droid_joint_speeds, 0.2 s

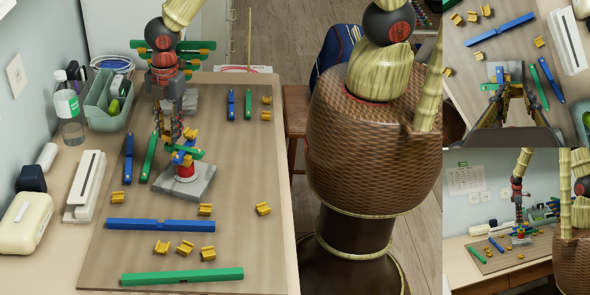R joints -7 18 36 88 0 37 -59, 593 76 177, 1 0 -100, 92 -40 1, 29. Torso joints 265. Camera 493 1158 955, -3 -79 -61, -100 4 0

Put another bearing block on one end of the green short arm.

[0.00, 0.05, 0.02, -0.03, 0.00, -0.04, 0.00, 0.99, 0.000]
